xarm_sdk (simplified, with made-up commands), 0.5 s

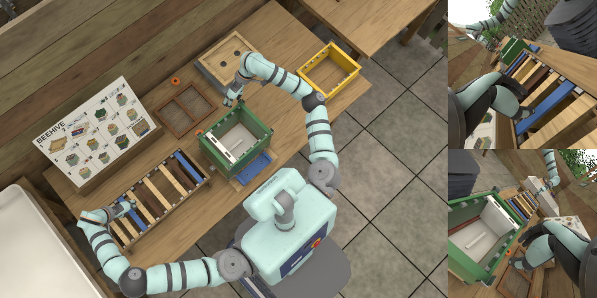R 571 -218 276, 1 1 -100, -2 100 1, 34, tips 13 16 104, 18 62 105, 3 63 105. L 518 375 200, 1 -9 -100, -1 100 -9, 26, tips 13 -20 104, 18 -59 106, 4 -59 105. Base. Camera 48 284 1740, 26 -22 -94, -66 -75 -1
right.set_servo_cartesian([571.3, -218.4, 275.6, 179.3, 0.6, -178.8])
right.set_gripper_position(363)
right.move_thumb(12.6, 15.6, 104.3)
right.move_index(17.7, 62.4, 105.1)
right.move_middle(2.9, 62.9, 105.1)
left.set_servo_cartesian([518.2, 374.8, 199.6, -175.0, 0.3, -179.6])
left.set_gripper_position(278)
left.move_thumb(12.7, -19.9, 104.3)
left.move_index(17.8, -58.9, 105.5)
left.move_middle(3.5, -58.8, 105.2)
base.move(0.0, 0.0, 0.0)

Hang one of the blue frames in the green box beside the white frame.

right.set_servo_cartesian([571.4, -218.4, 275.6, 179.2, 0.6, -178.8])
right.set_gripper_position(364)
right.move_thumb(12.8, 15.7, 104.3)
right.move_index(17.7, 62.4, 105.2)
right.move_middle(3.0, 63.0, 105.0)
left.set_servo_cartesian([519.7, 375.7, 180.9, -175.1, 0.3, -180.1])
left.set_gripper_position(298)
left.move_thumb(12.6, -19.6, 104.3)
left.move_index(17.8, -59.9, 105.5)
left.move_middle(3.5, -59.8, 105.2)
base.move(0.1, 0.1, 0.0)
